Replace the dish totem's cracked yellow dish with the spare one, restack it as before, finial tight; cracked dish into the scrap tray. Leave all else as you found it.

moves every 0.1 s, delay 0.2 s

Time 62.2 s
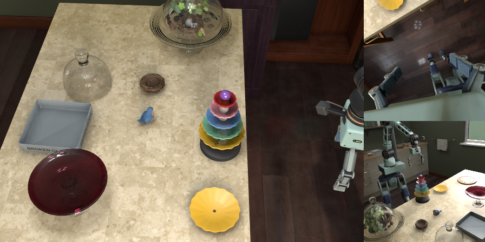C549 R597728413500600500521500598138e673616428

hold
B502501500
B506505500
B512510500
B518515500
B524519500
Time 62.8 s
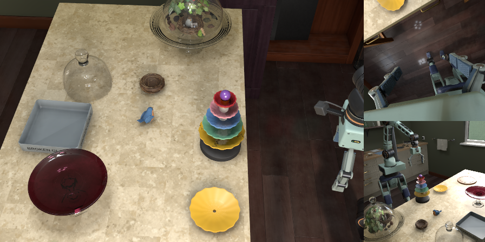C549 R594727412500600500521500598138e670616427

B529523500
B534527499
B538530499
B541532500
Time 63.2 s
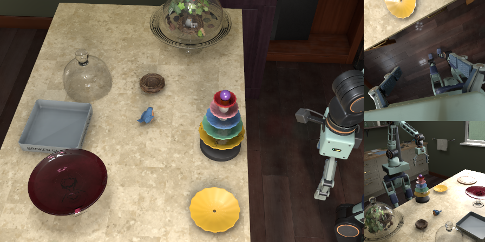C549 R577727404500600500521500598138e656616420

B543534500
B545536499
B546536499
B546536500
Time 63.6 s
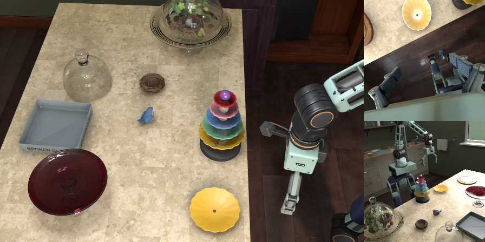C549 R558727395500600500521500598138e634616410

B546536500
B544535500
B542533499
B538531499
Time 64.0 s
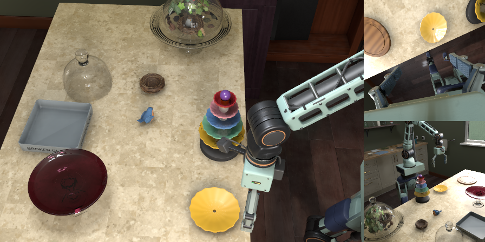C549 R535728384500600500521500598138e611616399

B535528500
B531524500
B525520500
B520516500
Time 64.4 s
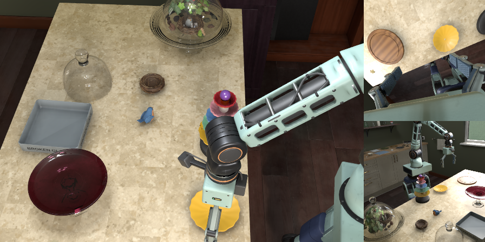C549 R515728374500600500521500598138e593616390

B515512500
B509507500
hold
hold
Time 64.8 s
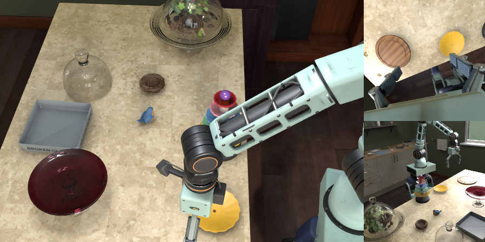C549 R508728371500600500521500598138e585616386

hold
hold
hold
hold
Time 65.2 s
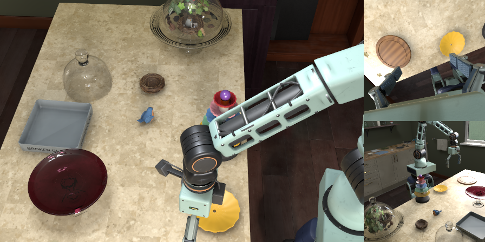C549 R509728371500600500521500598138e585616386

R501495504500507500460
R502491510500516500460
R506490522500527500460
R509491533500535500460
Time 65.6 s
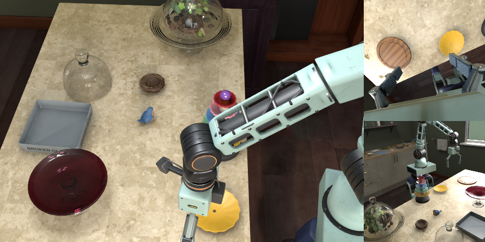C549 R509725373500600500532500595128e586616387

R510491540500540500460
R511491543500543500460
R511490544500544500462
R512490544500545499500
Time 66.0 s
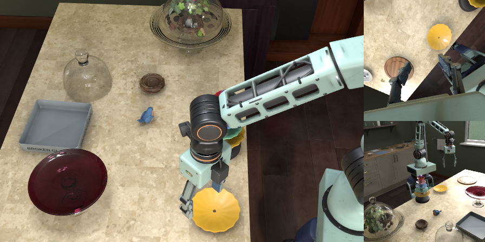C549 R514721392499600500585501553064e593615390

R512491544500544499500
R511491544501544499500
R511490544501544499500
R511490544501544500500
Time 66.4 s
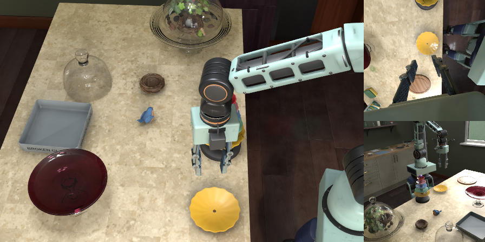C549 R518717409500600499600500496048e598614392

R511491544501544500500
R511491544501544500500
R511491544500545500500
R511490544500545500500
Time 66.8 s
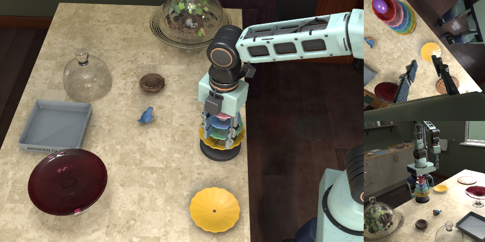C549 R523713429500600500575500434048e598614394

R511490544501544499500
R511491543501544499500
R511491544501544499500
R511490544501543500500
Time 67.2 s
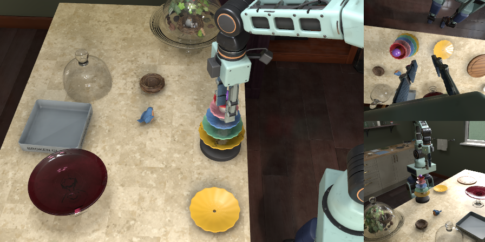C549 R528708451500600499508499400048e594615397

R510491540500541500500
R509493536501536500500
R506495527501527500500
R504496517501517500500
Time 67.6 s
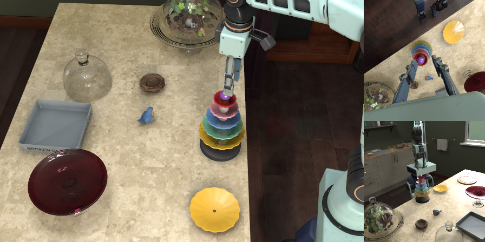C549 R532704468500600500452500413048e587616401

R502498508501508500500
hold
R500500500500500500500
hold
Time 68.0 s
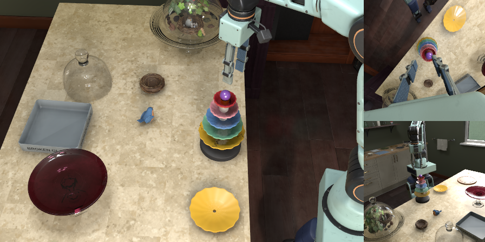C549 R533704471500600500442500419048e585617402

R499501499
R495505497
R490511495
R489521494
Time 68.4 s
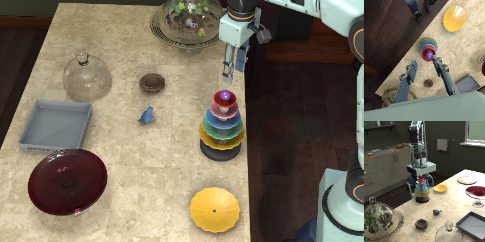C549 R532704471500600500442500419048e584617402

R491529495
R496531498
R499529500
R500521500
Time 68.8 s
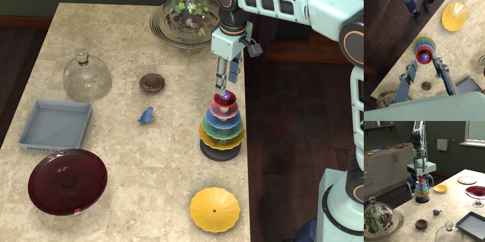C549 R529717469500600500442500419048e580618403

R500513500
R501507500
hold
hold
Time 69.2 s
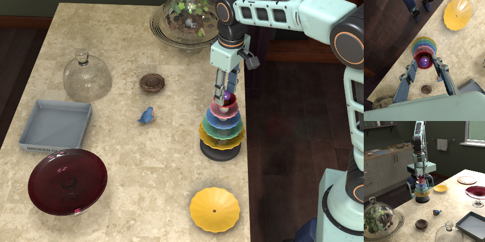C549 R529723469500600500442500418048e578619404

R500499500500500500474
hold
hold
hold
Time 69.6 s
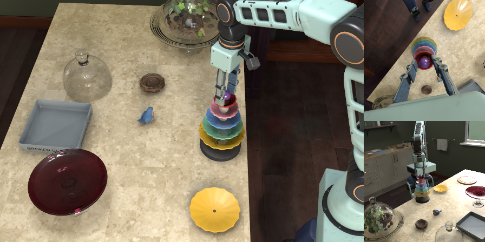C549 R529723469500600500442500418036e578619404

hold
hold
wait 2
R499500500500475500500
R499500500500450500500
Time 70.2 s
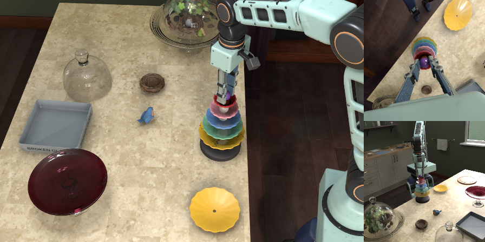C549 R529723469500600500442500418029e578619404

R499500500500442500500
R499500499500441500500
R499500499500441500500
R499500499500440500500
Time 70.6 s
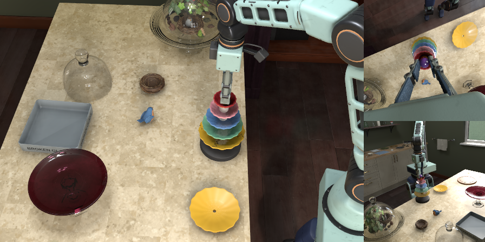C549 R529723469500600500508500400029e579619406

R499500498500440500500
R499500498500441500500
R500500498500441500500
R500500498499441500500
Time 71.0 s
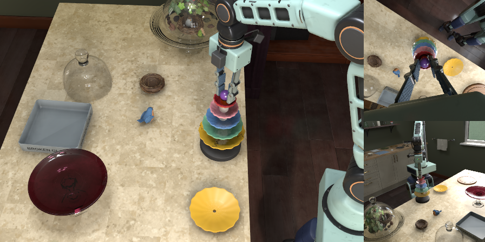C549 R529722469501600500583500444029e581619407

R500500498499441500500
R500500497499441500500
R501500497499441500500
R501500498499440500500
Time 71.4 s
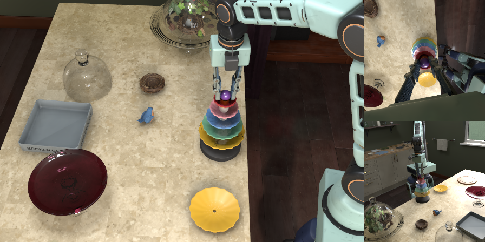C549 R528722469500600501595500530029e582619408

R501500498500441500500
R501500498500442500500
R502500498500441499500
R502500498500440499500
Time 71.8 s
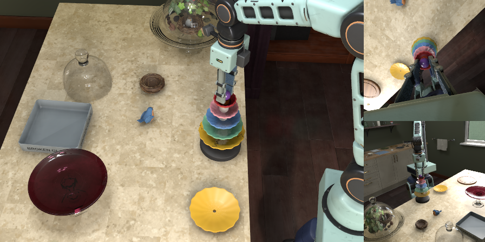C549 R528722469499600501536500593029e584618409

R502500499500441499500
R502500499500442499500
R502500499500441500500
R501500500500441500500
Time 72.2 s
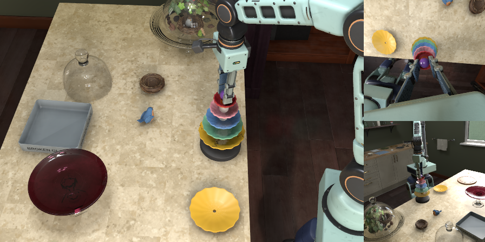C549 R528722469500600500440500580029e585618410

R501500500500441500500
R501500500500442500500
R501500500500441500500
R500500500500444500500
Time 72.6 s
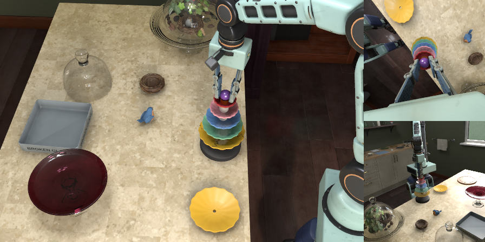C549 R528722469500600500401500515029e586618411

R500500500500466500500
hold
hold
R500500500500500500500
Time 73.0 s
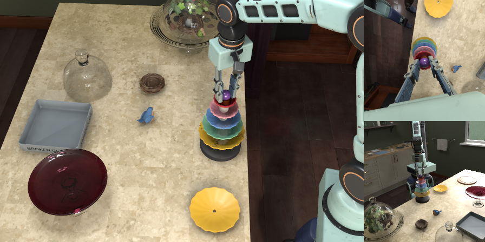C549 R529722469500600500412500453029e587619412

hold
R500500500500500500510
hold
hold
hold
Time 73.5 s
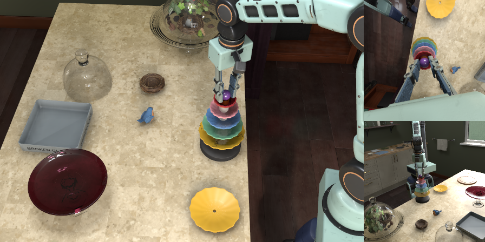C549 R529722469500600500412500452036e587619412

R500500500500504500500
R500500500500525500500
R500500500500547500500
R500500500500557500500
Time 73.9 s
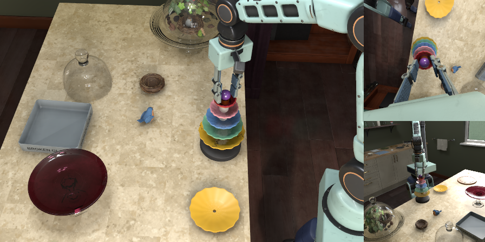C549 R529722469500600500406500467039e586618412

R500500500500559500500
R500500500500560500500
R500500500500559499500
R500500500500559499500
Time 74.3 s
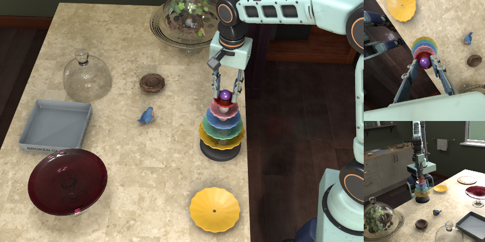C549 R529722469499600500414500552039e585618411

R500500500500559500500
R500500500500559500500
R500500500500559500500
R499500500500559500500
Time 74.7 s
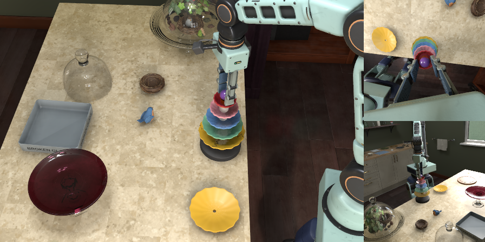C549 R529722469500600500487500599039e584618409

R500500500500559500500
R500500500500559500500
R500500500500559500500
R500500500500559500500
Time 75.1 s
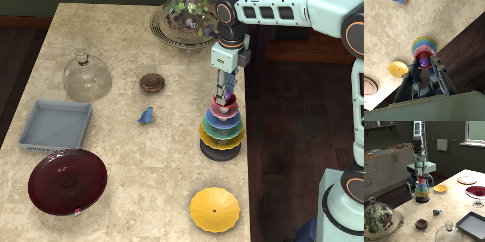C549 R529722469500600500569500572039e583618408

R500500500500559500500
R500500500500559500500
R500500500500559500500
R500500500500559500500
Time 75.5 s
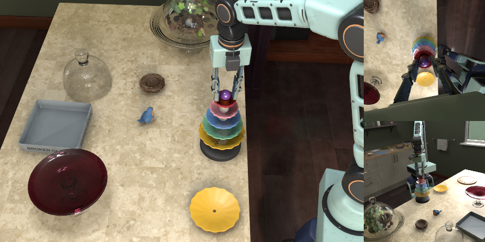C549 R528722469500600500600500491039e581619407

R500500500500559500500
R500500500500559500500
R500500500500559500500
R500500500500559500500
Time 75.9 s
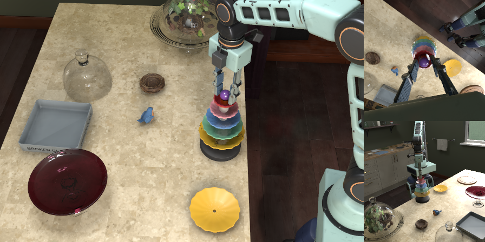C549 R529722469500600500555500417039e580619406

R500500500500559500500
R500500500500559500500
R500500500500555500483
R500500500500533500500
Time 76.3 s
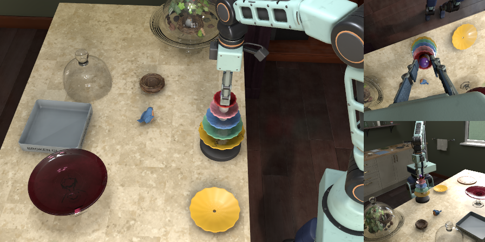C549 R529722469500600500468500405039e578619404

R500500500500511500500
hold
hold
hold
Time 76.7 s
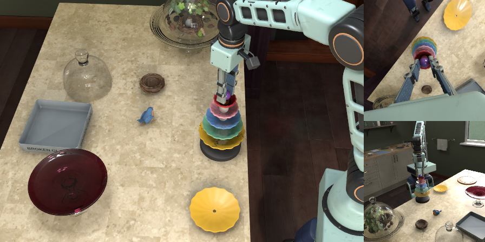C549 R529722469500600500442500419029e577619404

R500500499500496500500
R500500499500475500504
R500500499500453500500
R500500499500443500500
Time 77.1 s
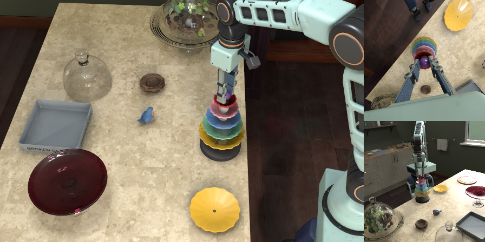C549 R529722469500600500456500410029e577619404

R500500499500440500500
R500500499500440500500
R500500499500440500500
R500500499500441500500
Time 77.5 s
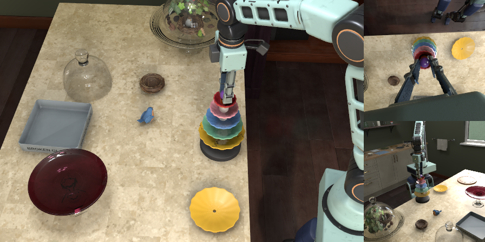C549 R529722469500600500550500414029e579619406

R500500498500440500500
R500500498500440500500
R500500498500441500500
R500500498500441500500
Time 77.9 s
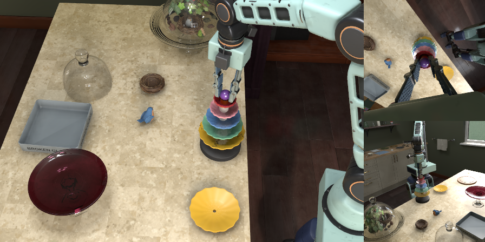C549 R528722469500600500597500474029e581619407

R500500498500440500500
R501500498499440500500
R501500498499440500500
R501500498500440500500
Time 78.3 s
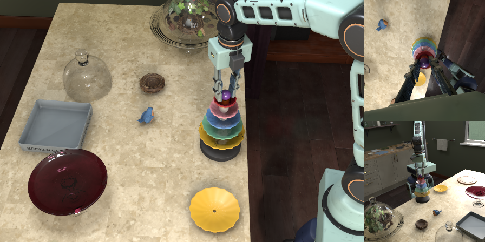C549 R528722469500600501580500559029e582618408

R501500498500440500500
R501500499500441499500
R501500499500441499500
R501500499500441500500
